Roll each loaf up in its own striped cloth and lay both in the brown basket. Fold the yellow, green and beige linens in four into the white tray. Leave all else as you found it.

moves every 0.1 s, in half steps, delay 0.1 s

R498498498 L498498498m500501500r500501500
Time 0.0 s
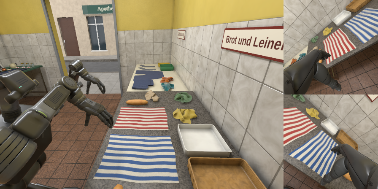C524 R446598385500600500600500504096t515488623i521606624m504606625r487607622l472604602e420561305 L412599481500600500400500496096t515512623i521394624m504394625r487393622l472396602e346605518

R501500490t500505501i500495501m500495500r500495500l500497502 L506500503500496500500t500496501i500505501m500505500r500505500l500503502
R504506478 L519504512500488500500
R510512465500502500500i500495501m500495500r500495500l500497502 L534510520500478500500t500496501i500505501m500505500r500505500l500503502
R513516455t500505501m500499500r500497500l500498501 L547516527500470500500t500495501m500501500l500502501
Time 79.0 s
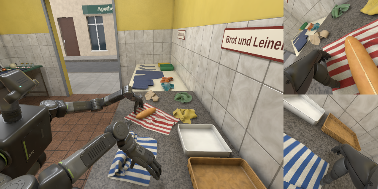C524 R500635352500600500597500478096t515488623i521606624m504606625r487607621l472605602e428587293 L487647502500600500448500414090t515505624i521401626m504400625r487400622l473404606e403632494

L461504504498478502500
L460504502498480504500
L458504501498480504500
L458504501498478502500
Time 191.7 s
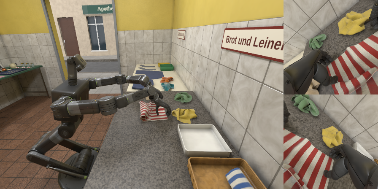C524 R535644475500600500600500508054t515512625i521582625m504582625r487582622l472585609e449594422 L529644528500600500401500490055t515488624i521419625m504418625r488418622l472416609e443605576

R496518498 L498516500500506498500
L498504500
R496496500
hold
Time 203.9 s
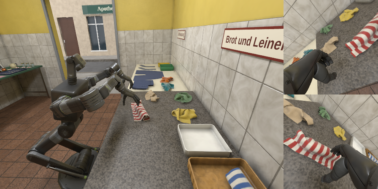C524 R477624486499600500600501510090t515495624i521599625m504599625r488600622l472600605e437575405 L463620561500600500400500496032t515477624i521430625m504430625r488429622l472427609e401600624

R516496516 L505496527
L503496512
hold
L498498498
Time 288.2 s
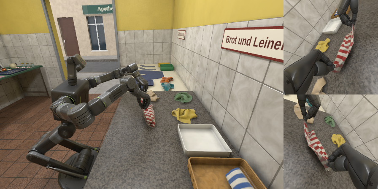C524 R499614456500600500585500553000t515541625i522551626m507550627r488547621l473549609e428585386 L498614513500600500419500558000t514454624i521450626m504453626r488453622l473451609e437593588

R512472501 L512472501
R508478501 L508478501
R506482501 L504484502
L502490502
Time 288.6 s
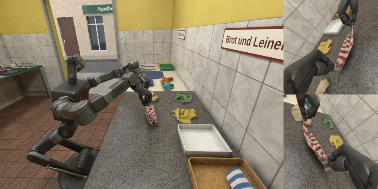C524 R502609455499600500585501553000t515541625i522551626m507550627r488547621l473549609e430583389 L501609513500600500419500558000t514454624i521450626m504453626r488453622l473451609e438590586

hold
hold
hold
hold
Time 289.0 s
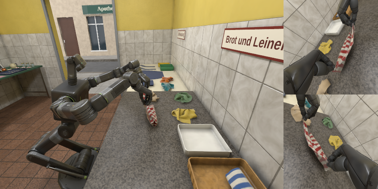C524 R502608456499600500585500553000t515541625i522551626m507550627r488547621l473549609e430583389 L501608513500600500419500558000t514454624i521450626m504453626r488453622l473451609e438590586

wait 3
R504488500500502498500 L504488500500498498500
R510478499500506496500 L510480501498496498500
R516470500503510494500 L516470502496492496500
R522468500503514492500 L522468502497490494500
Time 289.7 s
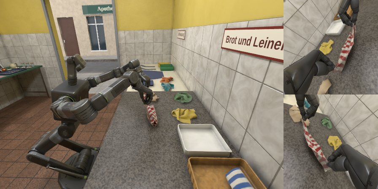C524 R504606455501600501586499550000t515541625i522551626m507550627r488547621l473549609e430582390 L503606513501600499418502557000t514454624i521450626m504453626r488453622l473451609e438589584

R528472503503514492500 L530470503497488494500
R532480502503514492500 L536480502497488492500
R536490502503514492500 L540490502495488491500
R540496502503512492500 L542496503495490491500
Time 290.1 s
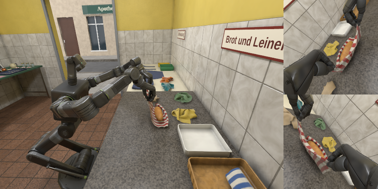C524 R511601456507600503591493541000t516541625i521551626m507550627r488547621l473549609e432580393 L511601514507600497413508549000t514454624i521450626m504453626r488453622l473451609e439587581

R542498503503510492500 L540500502497490492500e506498485
R542500501503510490500 L540502502497490492500
R542500503503510490500e512500519 L540500502497490492500
R540500502503510492500 L542500503497490492500
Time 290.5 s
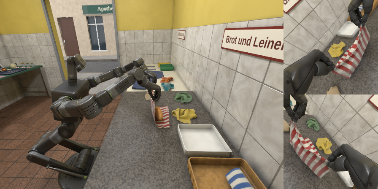C524 R521601456513599504593487534000t516541625i521551626m507550627r488547621l473549609e435581397 L520601514512599495410514542000t514454624i521450626m504453626r488453622l473451609e441587577

R540502502503508492500 L540502504497492492500
R542508503501508490500 L540508502497492492500
R540512502501508490500 L538514502497492492500
R538516502501508492500 L536518502497494492500
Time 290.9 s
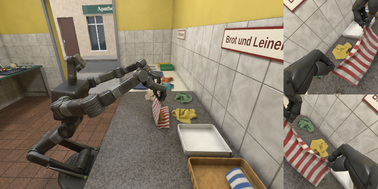C524 R530603457519598505594481527000t516541625i521551626m507550627r488547621l473549609e438582402 L530603514518598494409519536000t514454624i521450626m504453626r488453622l473451609e442589573

R534522502503506492500 L534522504497494492500
R532524502503506490500 L532524503497494492500
R532526502501506492500 L530526501497494494500
R530528503501506492500 L530528501497494494500
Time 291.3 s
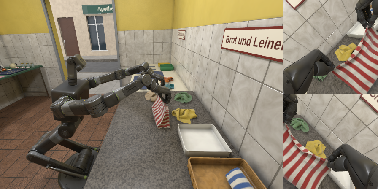C524 R539608457524597506594475523000t516541625i521551626m507550626r488547621l473549609e441585405 L538608515524597492409525532000t514454624i521450626m504453626r488453622l473451609e444592571

R530530503501506492500 L528532503497494494500
R528534501501504492500 L526532503499496492500
R526534501501504492500 L524534501499498492500
R522534502503504494500 L522534500499498494500
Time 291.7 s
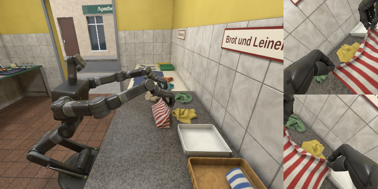C524 R546615457530595505593470519000t516541625i521551626m507550626r488547621l473549609e443589407 L544615515529595492409530528000t514454624i521450626m504453626r488453622l473451609e445597568

R518532502503502494500 L518532502498498496500e503516488
R514530502501502494500 L514528502498498496500e501512492
R510524501 L510522503498498496500
R506516501500502498500 L506516501498498496500
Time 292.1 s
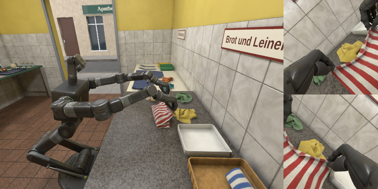C524 R550622457533594506593466517000t516541625i521551626m507550626r488547621l473549609e444593409 L549622515532594491409533527000t514454624i521450626m504453626r488453622l473451609e446600567

R502508500 L500508500
R498500502500500498500
hold
hold
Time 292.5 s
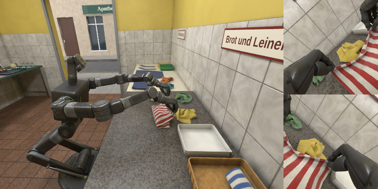C524 R551624457534594506592466517000t516541625i521551626m507550626r488547621l473549609e444594409 L550624515533594491410534526000t514454624i521450626m504453626r488453622l473451609e446601567

hold
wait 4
R498506502 L496506502500500502500
R496516502500500502500 L494518501
R494530501 L494530501500500502500
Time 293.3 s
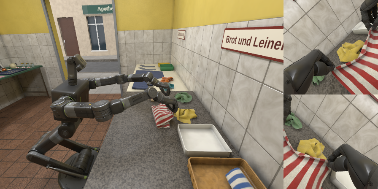C524 R551625457534594506592466517000t516541625i521551626m507550626r488547621l473549609e444594409 L549625515532594491409534526000t514454624i521450626m504453626r488453622l473451609e446602568

R492536501500500504500 L492536501500500502500
R488538499 L488538501500500504500
R486534500500500504500 L486536500502500504500
R484536500499502506500 L484536500502500504500
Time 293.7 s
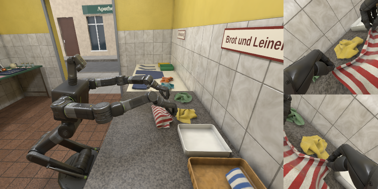C524 R549633457531595506593468517000t516541625i521551626m507550626r488547621l473549609e444598407 L548633515530595491409532526000t514454624i521450626m504453626r488453622l473451609e445606569

R482536500499500506500 L482534498501500506500
R478532500499500508500 L478532500501500508500
R476528499499500508500 L476530499503500508500m501509494
R478522502499500506500 L478522502
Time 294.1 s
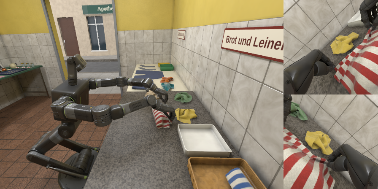C524 R545641457526596505595473517000t516541625i521551626m507550626r488547621l473549609e444600405 L544641515525596492407527526000t514453624i522449626m504454626r488453622l473451609e445609571

R484514500500500504500 L482514500502500504500
R490506501 L490506501t501504501i499501500m500496500r500496500l500496500
hold
R498498502 Lt506468482i497524488m501510494r500501500l500500501
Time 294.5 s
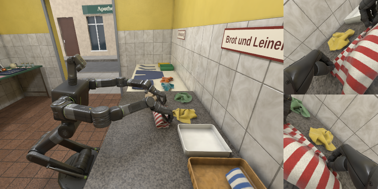C524 R543644457524597505595476517000t516541625i521551626m507550626r488547621l473549609e443600404 L541644515523597493407524527000t514454624i521447627m504453625r488451622l473449609e445610572

Lm501511495l500503501
Lt505467482i497525488
Rt504535482i498481491m498488493r500501501l499501500 Lt504471484i497523489m499509495r499500500l500501500
Rt502518491i499494497m498498497r499510502l498508501 Lt501488493i498509495m498498498r499492500l499495500
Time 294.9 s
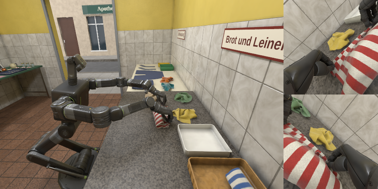C524 R543644457524597505596476517000t516541625i521551626m507550626r488547621l473549609e443600404 L541644515523597493407524527000t516453624i522447626m507454625r488453622l472451610e445610572

Rt500493498i500512500m498513499r499517501l498520501 Lt500514500i500491499m498482500r499481501l498482501
Rt499480499i500519500m499520499r499525501l499522500 Lt500523501i500482499m500476501r500480500l500477500
Rt499478500i499520499m498517500r501517500l501514499 Lt500525502i500485500m499481502r501487500l501483499
Rt499484501i500513499m498512500r501509499l501508499 Lt499517501i499488500m499489500r501491499l501493499
